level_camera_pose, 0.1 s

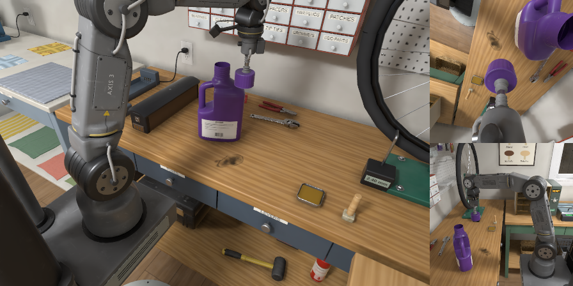R 96 301 737, 1 100 0, -12 0 99, 0. Base. Camera 610, 1 60 80, 100 -2 0
R524575434501600500488500599000 B500500500

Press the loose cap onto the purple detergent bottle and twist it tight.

R521566441501600500476500597000
